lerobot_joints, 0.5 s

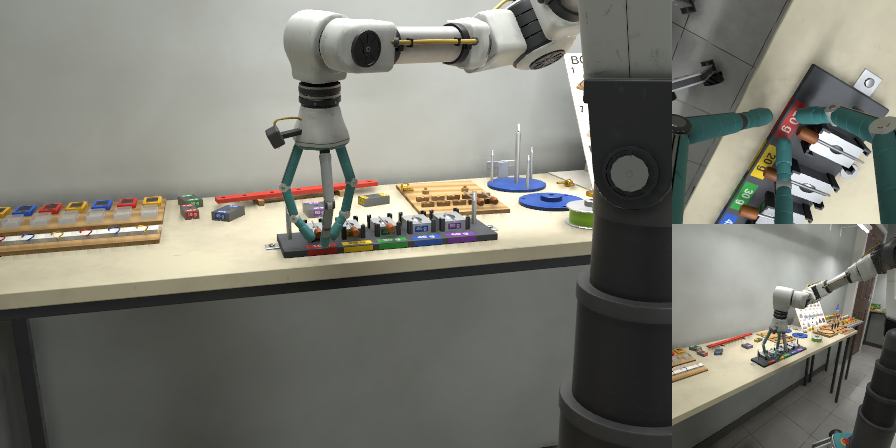R joints 55 36 -81 116 53 -95 118, 493 -100 32, 9 -8 -99, 75 -65 12, 25, tips 0 -18 199, 16 10 200, -16 9 200. Torso joints 420. Base. Camera -183 697 342, 61 -75 -27, -78 -63 -3
{"j1.pos": 55.4, "j2.pos": 35.6, "j3.pos": -80.9, "j4.pos": 116.1, "j5.pos": 53.2, "j6.pos": -95.1, "j7.pos": 118.0, "grip.pos": 14, "thumb_x.pos": 0.0, "thumb_y.pos": -18.5, "thumb_z.pos": 198.8, "index_x.pos": 16.1, "index_y.pos": 9.7, "index_z.pos": 199.6, "middle_x.pos": -16.4, "middle_y.pos": 9.3, "middle_z.pos": 200.0, "t1.pos": 419.6, "forward.pos": 0.0, "left.pos": 0.0, "turn_left.pos": 0.0}

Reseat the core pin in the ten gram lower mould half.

{"j1.pos": 56.1, "j2.pos": 35.1, "j3.pos": -83.9, "j4.pos": 116.3, "j5.pos": 48.0, "j6.pos": -95.9, "j7.pos": 119.9, "grip.pos": 12, "thumb_x.pos": 0.0, "thumb_y.pos": -16.4, "thumb_z.pos": 199.2, "index_x.pos": 15.8, "index_y.pos": 9.0, "index_z.pos": 199.7, "middle_x.pos": -15.2, "middle_y.pos": 9.2, "middle_z.pos": 199.8, "t1.pos": 419.3, "forward.pos": -0.1, "left.pos": -0.1, "turn_left.pos": 0.0}
